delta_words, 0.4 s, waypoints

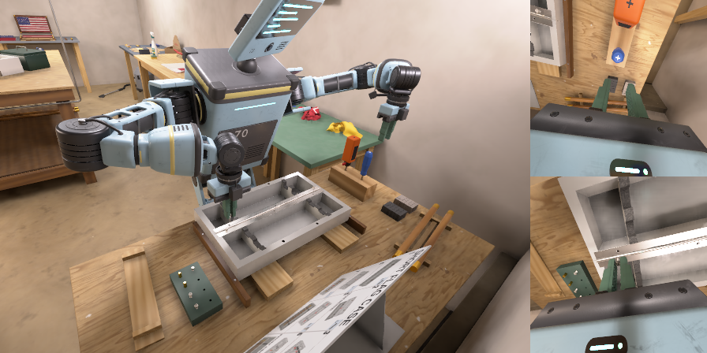R -72 515 593, 0 100 0, 81 0 59, 8. L 462 370 890, -1 100 -1, 80 1 59, 28. Base. Camera 643, 3 54 84, 100 -6 0

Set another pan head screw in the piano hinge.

R down 5 tipaway 0 close 8 L right 0 B500500500
